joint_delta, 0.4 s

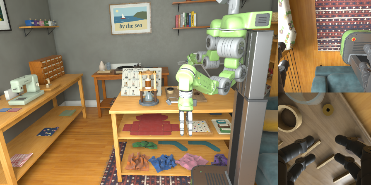R joints 78 21 65 2 146 106 -77, 184 -721 110, 0 1 -100, -82 57 0, 35, tips 18 -25 147, 18 26 147, -18 25 147, -18 -25 147. L joints 48 -25 89 54 73 -163 116, 325 475 219, 1 0 -100, 0 -100 0, 126, tips 18 74 147, 18 -74 147, -18 -74 147, -18 74 147. Torso joints 741. Base. Camera 394 1386 685, 15 -94 -31, -99 -14 -5

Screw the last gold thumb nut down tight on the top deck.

R543598328498547389324501t500499500i500500500m500499500r500500500 L500502497500499501499500
